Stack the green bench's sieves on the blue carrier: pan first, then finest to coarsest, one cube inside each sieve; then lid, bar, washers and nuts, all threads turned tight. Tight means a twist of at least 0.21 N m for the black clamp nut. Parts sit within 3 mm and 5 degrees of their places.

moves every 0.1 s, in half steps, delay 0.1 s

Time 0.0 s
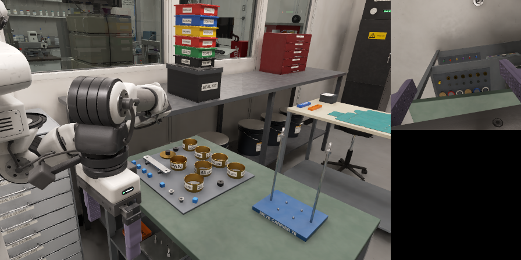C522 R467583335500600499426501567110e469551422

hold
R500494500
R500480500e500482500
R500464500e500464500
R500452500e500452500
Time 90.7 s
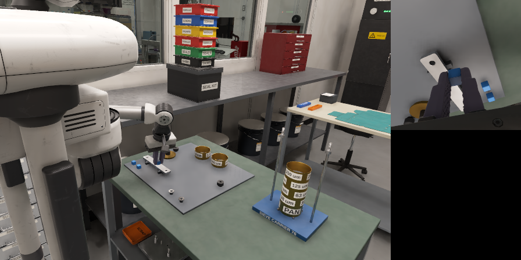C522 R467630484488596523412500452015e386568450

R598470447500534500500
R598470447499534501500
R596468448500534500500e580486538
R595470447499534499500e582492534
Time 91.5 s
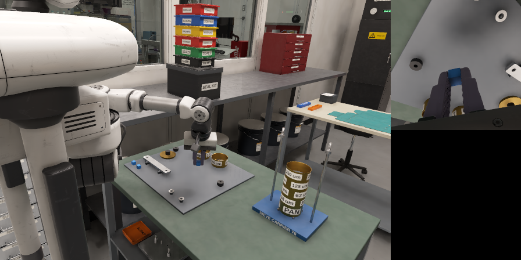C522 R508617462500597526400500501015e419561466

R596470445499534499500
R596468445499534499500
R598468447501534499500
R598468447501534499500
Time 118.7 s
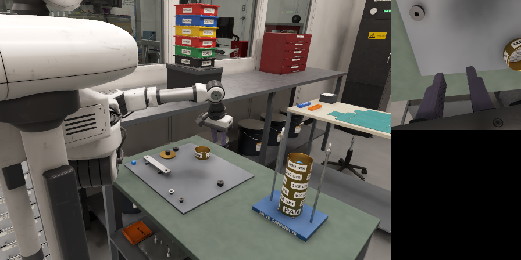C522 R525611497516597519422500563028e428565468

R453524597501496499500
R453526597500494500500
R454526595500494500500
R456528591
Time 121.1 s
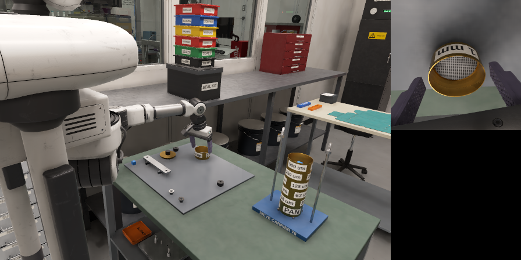C522 R510639534515597521418500558085e428580468

R503522506
R503514503
hold
hold
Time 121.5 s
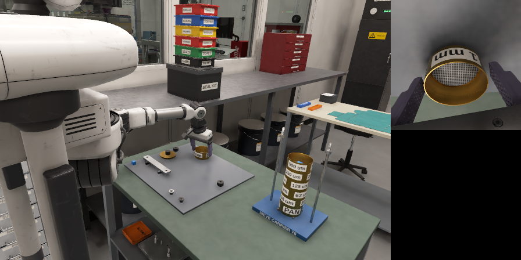C522 R510643535515597521418500558085e430582468

hold
R500500500500502500483
hold
R500500500500500500500
hold
R500496500
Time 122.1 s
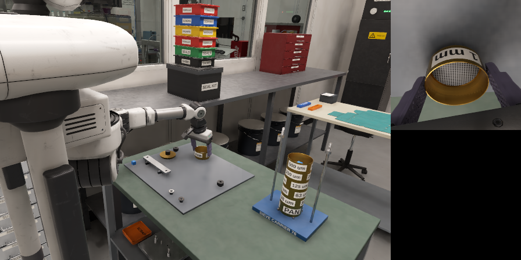C522 R510642535515597521419500558076e430582468

R500474500e497492500
R501446499e499482501
R503430492
R508428482
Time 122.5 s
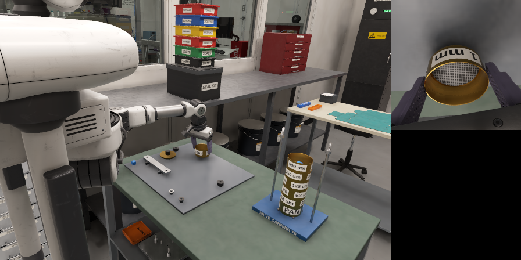C522 R510638535515597521419500558076e430580468

R516440458500502500500
R527450435500504500500
R535458417500506500500
R539458409499506501500
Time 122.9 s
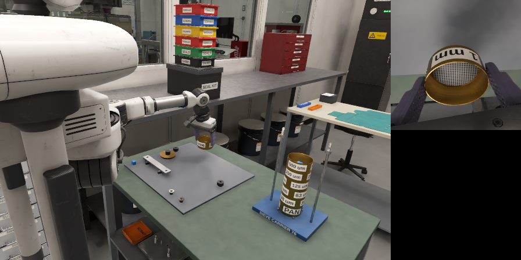C522 R514625527515597521420500559076e428574468

R542458403499506501500
R542458403
R542458403499506499500
R542458403499506499500e517482501
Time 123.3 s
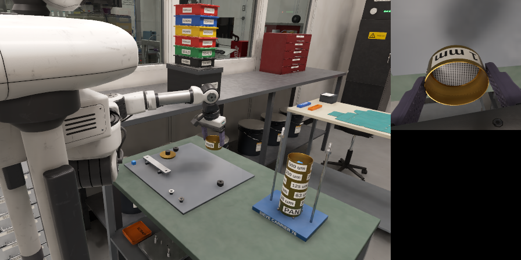C522 R523616508516597521422499562076e428568468

R542458403499506501500e525480501
R542458403499506501500e534478502
R542456403500506500500
R542458403500506500500
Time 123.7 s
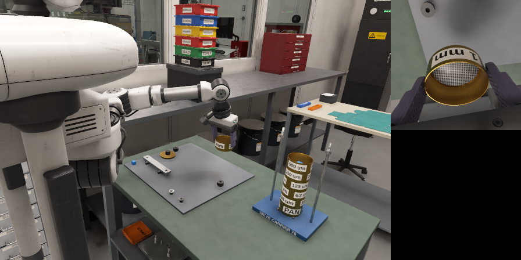C522 R532607488517597520424500565076e433563468

R542458406500506500500
R542458406
R542456406500506500500
R542458403
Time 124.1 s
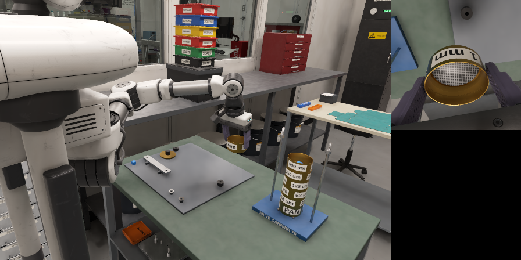C522 R541598468518596519427500568076e442557468

R542456403500506500500
R543458405499506499500
R544460406499506499500
R550462409500504500500
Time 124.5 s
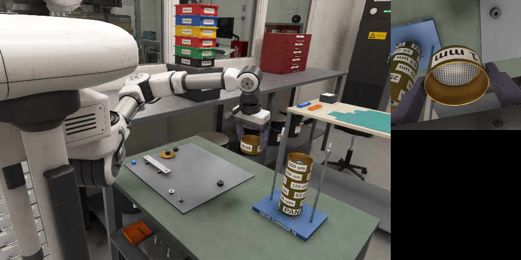C522 R550589448518597518430500571076e455550465

R565470417500504500500
R579480429e594488464
R588492451
R588496475
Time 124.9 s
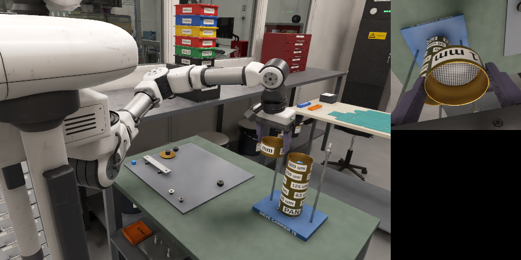C522 R563583431519597518432500573076e473545459

R579498507
R566498529
R550504538
R537508532
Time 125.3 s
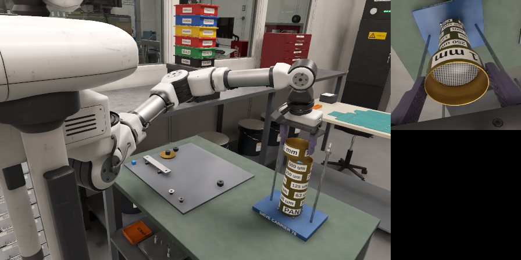C522 R579582430518597517432500573076e487545452

R520516519
R508518509
R501512504
hold
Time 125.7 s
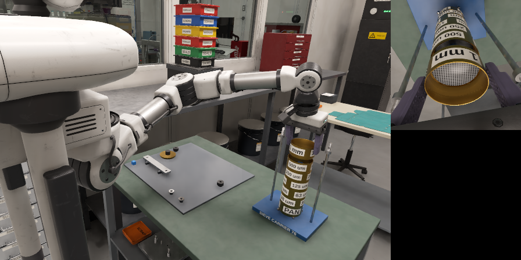C522 R584585435519597518432500573076e489547451

hold
hold
R500502500
R500506500
R500510500
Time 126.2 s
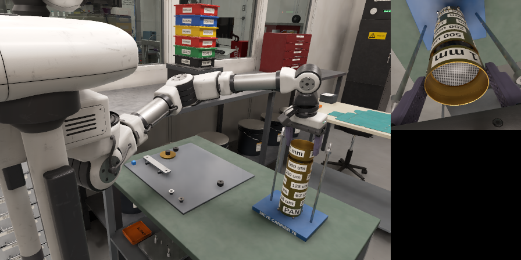C522 R584586435519597518432500573076e489547452

R500512500
R500512500
R500512500
R500510500
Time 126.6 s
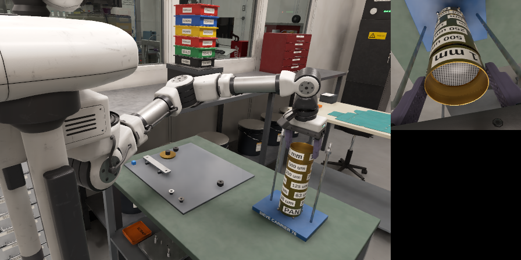C522 R585589435519597518432500573076e489548452

R499506499
hold
R500502500
hold
R500504500500500500510
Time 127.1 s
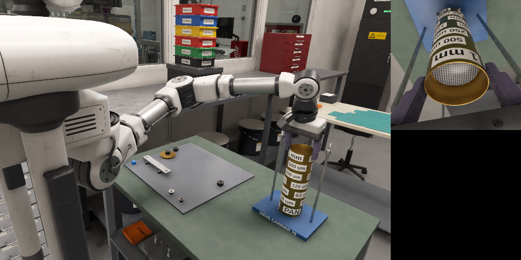C522 R584590435519597518432500573076e489549452

R500504500500500500508
hold
hold
hold
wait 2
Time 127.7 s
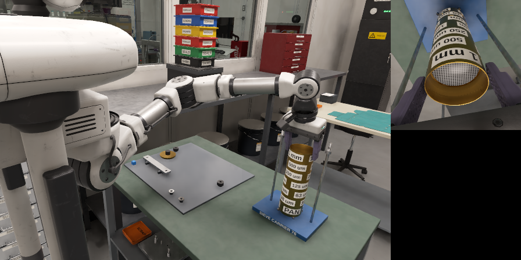C522 R584590435519597518432500573083e489549452

hold
R500498500
R488494489
R472488474
R451488461
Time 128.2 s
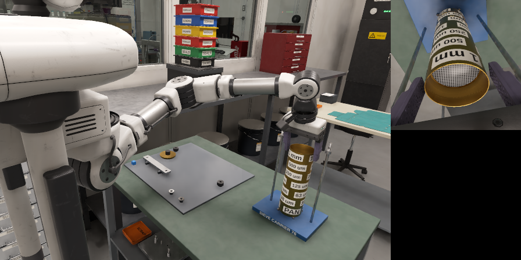C522 R584590434519597518432500573084e488549453

R436496450500498500500
R423506459500492500500
R410514478499486501500
R399522502499476501500
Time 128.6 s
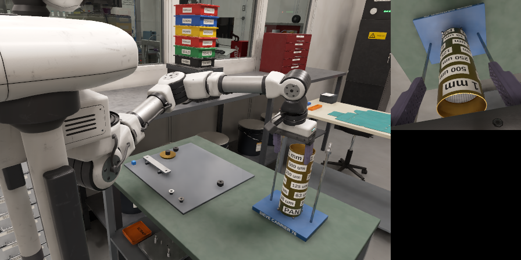C522 R572589425519596518430500572084e481546456

R394528520499470501500e420508534
R395530536500468503500e415514534
R398530549500466503500
R402530559499466501500
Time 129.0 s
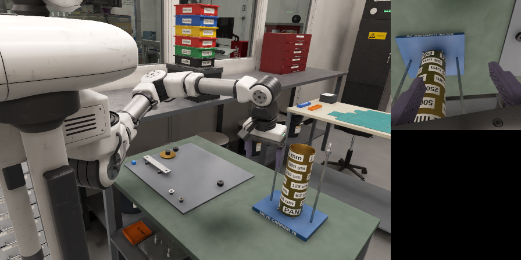C522 R551594428516596521418501557084e465547462

R406530563499466501500
R409530566499466501500
R409530566500466503500
R410528568501466501500
